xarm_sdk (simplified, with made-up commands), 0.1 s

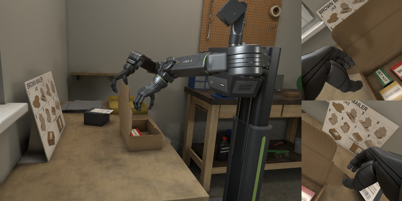R 610 -103 1018, -3 26 -97, 99 10 0, 23, tips 13 21 104, 18 57 105, 4 58 105, -11 58 102, -23 60 92. L 529 145 994, 1 -17 -99, -100 -7 0, 39, tips 13 -15 104, 18 -66 105, 3 -67 105, -10 -65 102, -23 -66 92. Base. Camera 700 1028 1221, -21 -95 -21, -98 21 5
right.set_servo_cartesian([610.3, -103.0, 1017.9, -180.0, -15.1, 95.8])
right.set_gripper_position(246)
right.move_thumb(12.7, 21.4, 104.3)
right.move_index(17.7, 57.0, 105.5)
right.move_middle(3.6, 57.7, 105.0)
right.move_ring(-10.5, 58.1, 101.9)
right.move_little(-23.0, 60.2, 91.6)
left.set_servo_cartesian([528.9, 144.9, 994.2, -179.8, -9.7, -86.2])
left.set_gripper_position(410)
left.move_thumb(12.8, -14.8, 104.4)
left.move_index(17.6, -65.7, 105.3)
left.move_middle(3.2, -66.9, 105.4)
left.move_ring(-10.3, -64.7, 101.9)
left.move_little(-22.7, -66.0, 91.9)
base.move(0.0, 0.0, 0.0)

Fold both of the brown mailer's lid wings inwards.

right.set_servo_cartesian([610.5, -103.3, 1017.5, -180.0, -15.0, 95.7])
right.set_gripper_position(250)
right.move_thumb(12.8, 21.0, 104.3)
right.move_index(17.7, 57.3, 105.6)
right.move_middle(3.6, 57.6, 105.0)
right.move_ring(-10.5, 58.6, 101.9)
right.move_little(-23.1, 60.0, 91.6)
left.set_servo_cartesian([551.6, 183.7, 1017.1, -179.7, -12.8, -85.2])
left.set_gripper_position(330)
left.move_thumb(12.8, -18.6, 104.5)
left.move_index(17.6, -60.9, 105.3)
left.move_middle(3.2, -62.1, 105.4)
left.move_ring(-10.3, -59.7, 101.9)
left.move_little(-22.7, -62.0, 91.9)
base.move(0.2, 0.2, 0.0)
